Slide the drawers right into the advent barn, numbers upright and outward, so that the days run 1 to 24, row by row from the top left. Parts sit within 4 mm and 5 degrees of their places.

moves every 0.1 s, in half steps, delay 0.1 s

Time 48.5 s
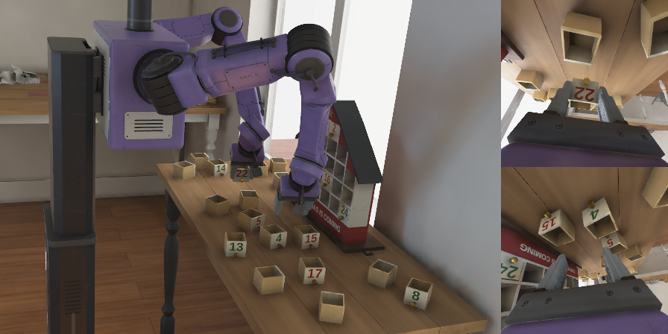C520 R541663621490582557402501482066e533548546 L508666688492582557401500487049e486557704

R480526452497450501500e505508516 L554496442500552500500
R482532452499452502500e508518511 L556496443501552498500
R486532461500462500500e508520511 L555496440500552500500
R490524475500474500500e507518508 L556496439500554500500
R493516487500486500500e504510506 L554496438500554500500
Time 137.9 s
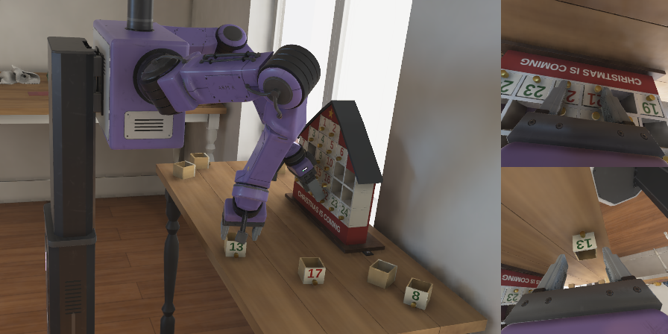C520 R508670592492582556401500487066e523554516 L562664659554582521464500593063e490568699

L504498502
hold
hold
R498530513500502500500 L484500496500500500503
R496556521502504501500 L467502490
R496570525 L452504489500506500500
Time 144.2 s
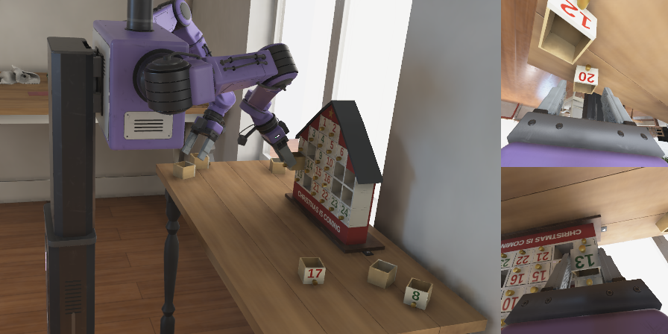C520 R543651689554582520465501594049e520565605 L465670738462582457575500434066e443555740

R534500513
R527500509
R517500506500498500514
hold
hold
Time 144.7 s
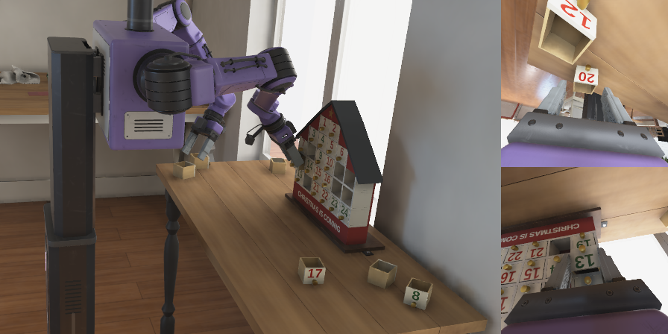C520 R548651691554582520465501594056e520568605 L465670738462582457575500434066e443555740

R502500501
R496500498
R472500488
R447500475
R455500457
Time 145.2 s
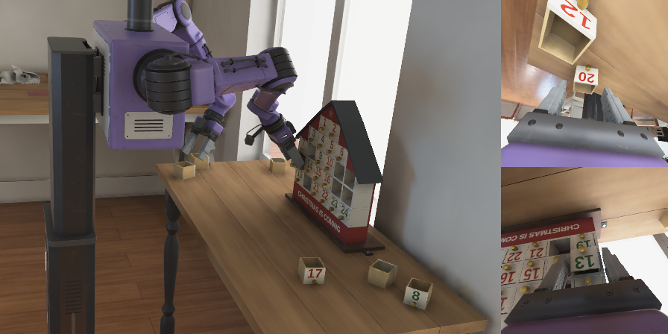C520 R547651690554582520464501593063e520568605 L465670738462582457575500434066e443555740

R483498444
R523500460
R550500485
R557502507
R549500514
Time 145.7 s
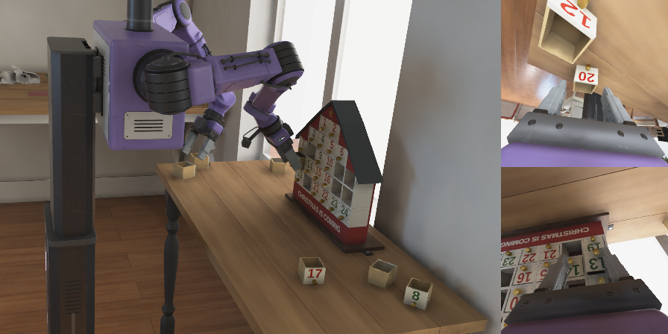C520 R547651684554582520464500593063e523563601 L465670738462582457575500434066e443555740

R530500511
R515498505
hold
hold
hold
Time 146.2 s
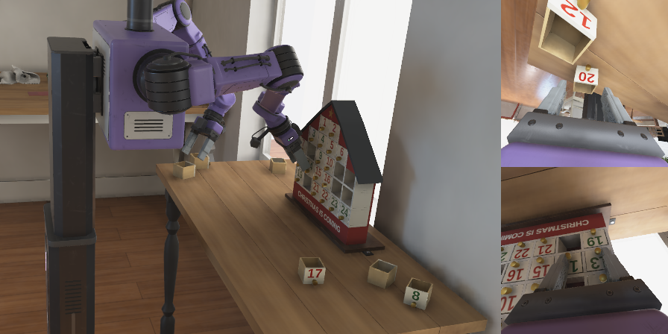C520 R552651685554582520464501593063e523565601 L465670738462582457575500434066e443555740

hold
R483500494500500500503 L495528493
R467500485 L490554484
R455502468500496500500 L488568480
R458506450500488500500e523474460 L488562483
R476510420500476500500e541472429 L492542489
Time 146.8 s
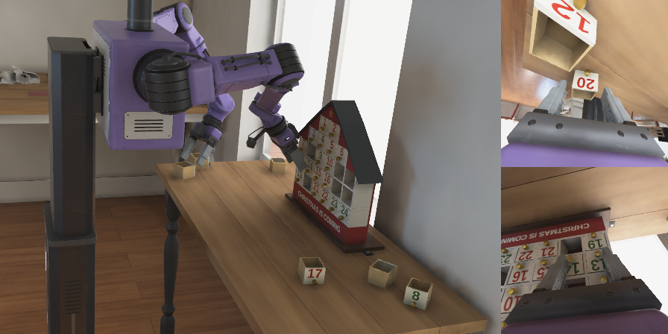C520 R548651684554582521463501593066e524564600 L464676736462582457575500434066e445559740

R494514392500466500500 L496522494500500500460
R509516372500458500500 L499508497500500500460
R512518362500454500500 L499502497500500500460
R513520361499452502500 L501502498500500500490
R510520361499452502500e529484346 L500498500500500500490
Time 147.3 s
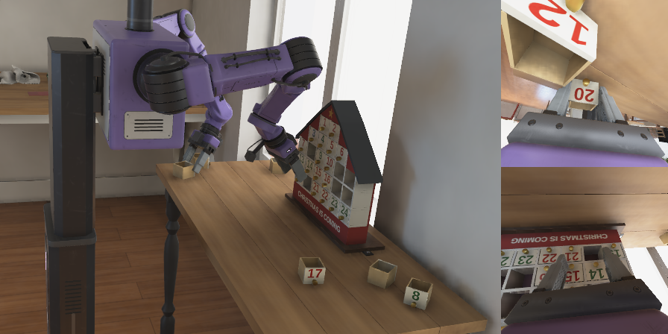C520 R547654664549581532444501583066e533557581 L463681735462582457575500434049e447563740

R512520362499452502500 L500480500500500500490
R512520362499452502500 L500456500
R511520360500450500500 L505430496500496500500
R509520359500450500500 L511418492500490500500
R507520358500452500500 L527436482500476500500
